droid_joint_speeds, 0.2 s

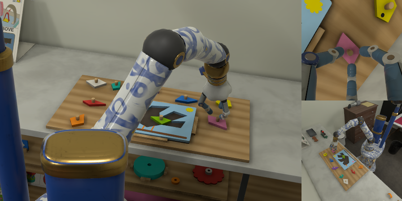R joints 66 27 25 94 -13 42 62, 446 -404 867, 25 -21 -95, -18 -97 16, 32, tips 0 -24 146, 21 12 147, -21 12 147. Torso joints 385. Base. Camera -717 -37 1643, 84 -10 -53, -8 -99 6

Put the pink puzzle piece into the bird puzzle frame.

[-0.02, 0.14, -0.02, -0.18, 0.03, 0.16, 0.00, 0.77, 0.000, 0.000, 0.000, 0.000, 0.000, 0.000, 0.000, 0.000, 0.000, 0.000, 0.000, 0.000, 0.00]
